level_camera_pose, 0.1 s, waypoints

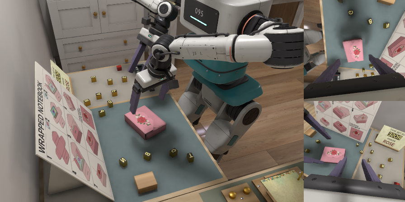R -58 571 897, -45 83 -32, -58 0 81, 60. L -12 600 752, -19 95 24, -79 0 -61, 116. Base. Camera 721, 0 62 79, 100 0 0
R485643474455583468442500581060 L497650438481595524421500439116 B500500500

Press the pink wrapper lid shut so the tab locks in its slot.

done
